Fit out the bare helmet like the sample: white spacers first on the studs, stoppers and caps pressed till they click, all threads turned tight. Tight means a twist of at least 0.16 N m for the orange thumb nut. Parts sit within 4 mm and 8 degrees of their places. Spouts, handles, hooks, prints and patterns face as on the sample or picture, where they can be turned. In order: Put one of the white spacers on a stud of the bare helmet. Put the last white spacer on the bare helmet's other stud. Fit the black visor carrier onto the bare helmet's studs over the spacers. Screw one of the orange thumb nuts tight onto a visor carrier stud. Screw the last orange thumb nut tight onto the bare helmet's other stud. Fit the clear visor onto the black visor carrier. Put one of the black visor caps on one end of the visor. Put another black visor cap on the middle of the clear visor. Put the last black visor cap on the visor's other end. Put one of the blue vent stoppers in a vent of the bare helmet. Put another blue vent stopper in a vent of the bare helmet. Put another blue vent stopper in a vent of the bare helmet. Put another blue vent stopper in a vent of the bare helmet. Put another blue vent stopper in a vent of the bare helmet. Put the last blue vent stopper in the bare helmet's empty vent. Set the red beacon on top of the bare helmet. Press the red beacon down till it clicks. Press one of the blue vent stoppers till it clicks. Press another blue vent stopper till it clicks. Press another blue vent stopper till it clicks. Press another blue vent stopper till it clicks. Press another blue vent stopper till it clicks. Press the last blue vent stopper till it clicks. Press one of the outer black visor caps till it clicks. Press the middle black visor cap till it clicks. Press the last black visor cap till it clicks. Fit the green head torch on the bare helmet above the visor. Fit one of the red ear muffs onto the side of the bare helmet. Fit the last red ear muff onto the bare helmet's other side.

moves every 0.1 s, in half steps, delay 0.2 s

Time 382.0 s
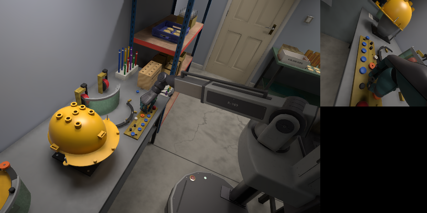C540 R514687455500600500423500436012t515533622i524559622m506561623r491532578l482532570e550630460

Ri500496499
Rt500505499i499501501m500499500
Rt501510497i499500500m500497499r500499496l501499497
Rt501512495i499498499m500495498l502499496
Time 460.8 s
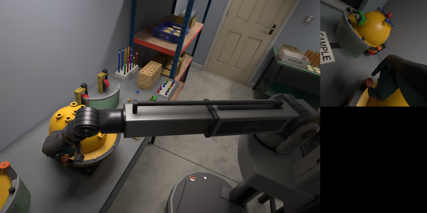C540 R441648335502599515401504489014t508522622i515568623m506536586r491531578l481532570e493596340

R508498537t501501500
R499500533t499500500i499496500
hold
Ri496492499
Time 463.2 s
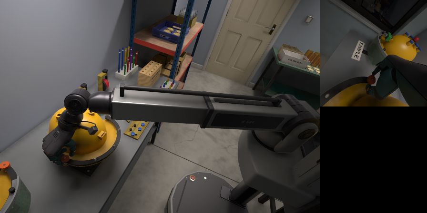C540 R443649338507599511439513422014t515525622i515571623m506536586r491531578l481532570e477595360

R501500502500464500500
R501500502500464500500
R501500502499464498500
R501498502499466498500
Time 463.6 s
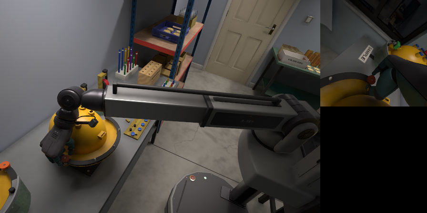C540 R443649338504599512464513408013t515525622i515570623m506536586r491531578l481532570e471595361

R499498503500478500500
hold
hold
R501500502
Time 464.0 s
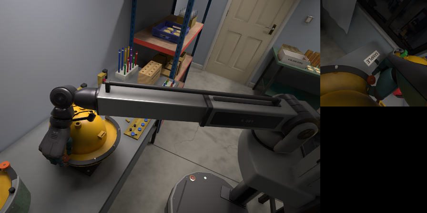C540 R443648338502599513484513402013t515525622i515570623m506536586r491531578l481532570e467595362

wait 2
Rt500504500i501494500
R502502503t500507500i501492499
Rt500510500
R499500503500504500500t500501500i500499500
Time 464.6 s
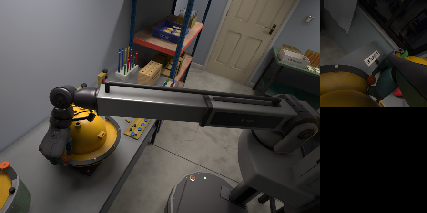C540 R443649338502599513483513402010t515527622i515567623m506536586r491531578l481532570e468595362

R499498503500516500500t502510496i502488498m500499498r500500497l501500499
R499500503498530501500t503521491i504476493m500498496r501499496l502499496
R499500503498536501500t504528487i505469489m500498496r501499496
R499498503500538500500m500498496r500499496l502499496
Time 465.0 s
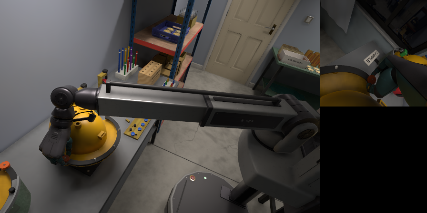C540 R443649338503599512475513404006t515529622i516565623m506536585r491531577l482532569e470595362

R498498504500538500500m500498496r500499496l502500496
R498498504500538500500m500499496r500499496l501500496
R496498505501538502500t507527487m501499496r500499496l501499496
R497498506501538502500t509527488m501499496r500499496l500499496
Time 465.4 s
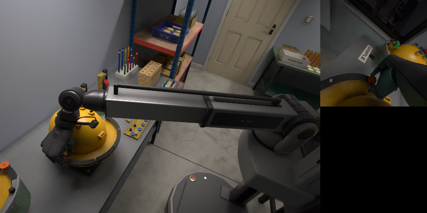C540 R443649338507599510449512415003t512530622i517563623m506533580r492529573l484531564e476595360

R497498506501538502500m500499496r500499496
R495498508501538502500t512527488m500499496r500499496l500500498
R495498508500530500500m500500496r500500496l500501498
R496498509502520499500
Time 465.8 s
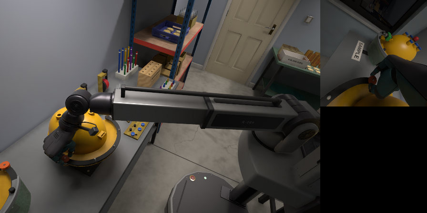C540 R443649337509599508427512432001t509531621i518563623m507532575r492528568l483530559e482595357

R498498508503514501500t514528487m500501498r500500497
R500498507501512502500
R501498506500514500500t514528487m500501498r500501497
R501498506502514499500
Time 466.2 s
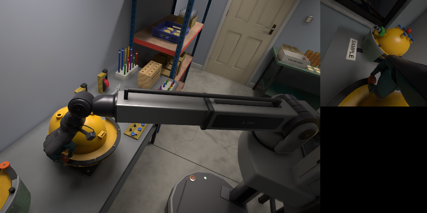C540 R443649338510599507418512443002t510531621i518563623m507532571r492528565l483531557e483595356

R500498507502514499500
R500498507502514499500t515527487
R501498506503514501500
R501498506501514502500t516528487
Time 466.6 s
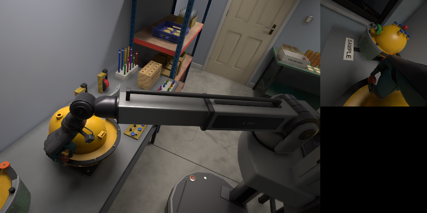C540 R443649338511599505413512452002t510531621i518563623m507533570r492529564l483531557e484595355

R500498507500514500500
R499498503500500500500t518528487
R501498502
hold
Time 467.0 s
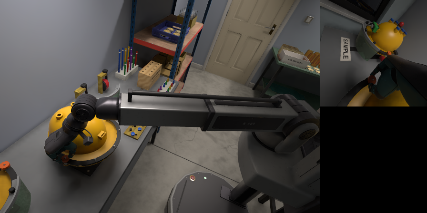C540 R443649338511599504410512458002t510531621i519563623m507533570r492529564l483531557e485595354

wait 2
Rt514527487i502473490
Rt509514496i500487497r500500499
Rt501500500i499500500r500500499
Rt500499500i499500500r499500500
Ri500501500r499500500
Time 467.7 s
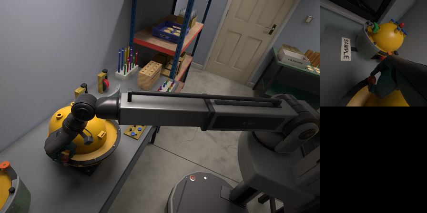C540 R443649338510599504411511456003t511530622i518564623m507533570r492529564l483531557e485595354

Rt502500500r500500499
Rt501499500i500501500r500500499
R499500503t502494500i500505500m500500502r500500501l500500501
Rt502492500i498510500m500501508r500501507l500500506
Rt503494500m500501511r500501506l500500505
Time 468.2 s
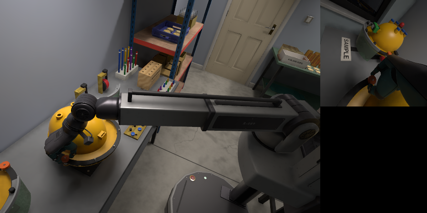C540 R443649338511599505411512457008t512527622i518567623m507533570r492529565l483531557e485595354

Ri498504499m499502511l500501509
Rt501500500i498499499m499503508r499501503l500500504
Rm499502505r499501503
R501490502i499498500m500501503r499501503l500501502
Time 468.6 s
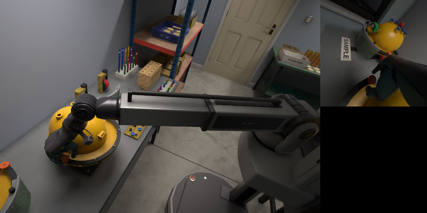C540 R443649338511599505411512457018t514521622i516574623m506535583r492530572l482531565e485595354

R501478502t501500500r500501503l500501502
R500460504i500499500r500501503l500501502
R502444508l500501502
R509430520500504500500r500500502l500501504
